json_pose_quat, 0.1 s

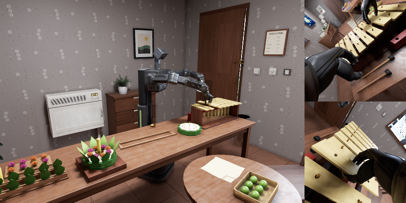R 628 -48 984, 1 1 -100, 47 88 2, 35, tips 13 15 104, 20 63 105, 4 63 105, -9 36 47, -18 35 43. L 525 233 1019, -2 -3 -100, -88 47 0, 28, tips 12 -19 104, 20 -59 105, 5 -59 105, -9 -34 55, -18 -33 50. Base. Camera 1011 -1931 1488, -45 85 -25, 88 47 -1
{"right": {"position": [0.628, -0.048, 0.984], "rotation": [0.003, 0.244, 0.970, 0.008], "gripper": 0.035, "thumb": [0.013, 0.015, 0.104], "index": [0.020, 0.063, 0.105], "middle": [0.004, 0.063, 0.105], "ring": [-0.009, 0.036, 0.047], "little": [-0.018, 0.035, 0.043]}, "left": {"position": [0.525, 0.233, 1.019], "rotation": [0.017, 0.513, -0.858, 0.010], "gripper": 0.028, "thumb": [0.012, -0.019, 0.104], "index": [0.020, -0.059, 0.105], "middle": [0.005, -0.059, 0.105], "ring": [-0.009, -0.034, 0.055], "little": [-0.018, -0.033, 0.050]}, "base": [0.000, 0.000, 0.000]}

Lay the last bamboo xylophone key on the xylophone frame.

{"right": {"position": [0.628, -0.048, 0.978], "gripper": 0.021, "thumb": [0.014, 0.030, 0.101], "index": [0.020, 0.056, 0.104], "middle": [0.004, 0.056, 0.103], "ring": [-0.009, 0.037, 0.047]}, "left": {"position": [0.525, 0.234, 1.019], "thumb": [0.013, -0.019, 0.105], "index": [0.020, -0.060, 0.105]}}
